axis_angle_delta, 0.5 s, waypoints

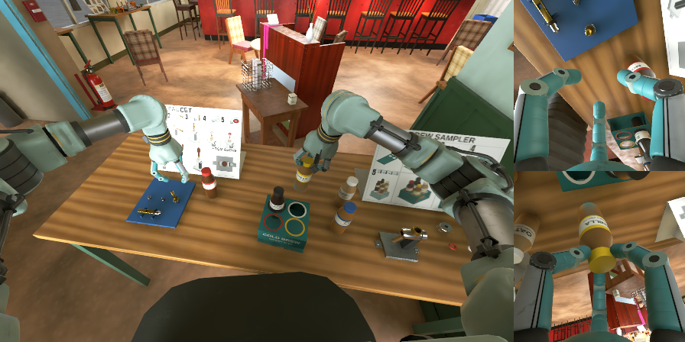R 555 -202 1088, 31 7 -95, 77 56 29, 29, tips 0 -21 146, 21 12 146, -20 12 146. L 567 240 1040, 0 0 -100, 99 -15 0, 52, tips 0 34 147, 30 -17 147, -30 -17 147. Base. Camera 108 -5 1535, 68 -4 -73, -6 -100 0

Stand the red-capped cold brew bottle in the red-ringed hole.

right position: -0.1 0.0 0.1; gripper: 1.5; thumb: 0.0 2.3 -1.2; index: -3.0 -1.5 -1.9; middle: 2.9 -1.4 -1.8
left position: -0.1 0.0 0.0; rotation: -0.38 -0.89 0.27 0.1; gripper: 5.3; thumb: 0.0 0.0 0.0; index: 0.1 0.0 0.0; middle: -0.1 0.0 0.0
base: 0.3 1.2 -11.4
